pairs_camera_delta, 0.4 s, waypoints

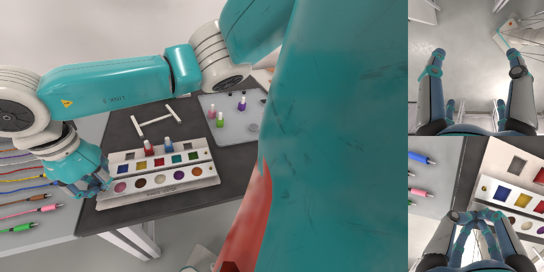R -231 106 348, 1 70 72, 97 16 -17, 8, tips 0 -10 122, 11 0 122, 0 12 122, -11 0 122. L -458 125 -338, 0 71 71, 50 -61 61, 126, tips 0 73 123, 73 0 123, 0 -73 123, -73 0 123. Base. Head -60 45. Camera 376, 0 -71 -71

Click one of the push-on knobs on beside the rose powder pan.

R: position x=-1 y=+8 z=+8 rotation rx=-0.1 ry=-0.1 rz=+0.0 grip=-8 thumb thumb_x=+0 thumb_y=+28 thumb_z=-24 index index_x=-39 index_y=+0 index_z=-41 middle middle_x=+0 middle_y=-39 middle_z=-38 ring ring_x=+38 ring_y=+0 ring_z=-39 | L: position x=+0 y=+0 z=+0 | base forward=+0 left=+0 turn_left=+0.0
